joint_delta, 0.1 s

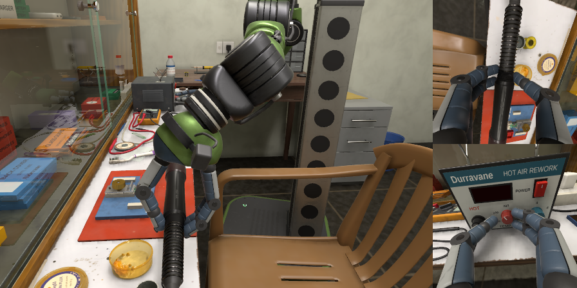R joints -5 -16 68 109 -58 -36, 451 -68 42, 94 31 -14, 31 -95 -1, 23, tips 0 -20 146, 12 20 147, -12 19 147. L joints 92 21 67 50 -66 94, 152 808 90, 12 24 -96, 91 36 20, 20, tips 0 20 145, 12 -17 145, -12 -19 145. Torso joints 690. Base. Camera 23 1133 348, 20 -90 -38, -98 -22 2

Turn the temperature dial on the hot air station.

R468462609240663487500t500500500i500501500 L499499503499500499485t500472487i500525488m500527488 B500500500
